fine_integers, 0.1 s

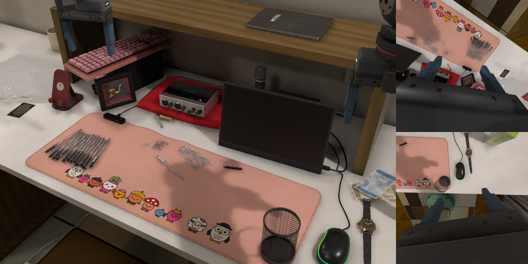R 547 -603 1113, 0 0 -100, -8 -100 0, 87. L 734 4 1119, 0 0 -100, 7 100 0, 88. Camera -85 -421 1525, 79 17 -60, 20 -98 -2
54733,-60307,111268,-31365,1205,64,8721,73384,389,111911,-1089,-31367,-64,8800

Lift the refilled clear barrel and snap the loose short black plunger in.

57568,-57306,109444,-31230,3533,-28,7521,73718,-1271,110216,-3421,-31259,1,7700
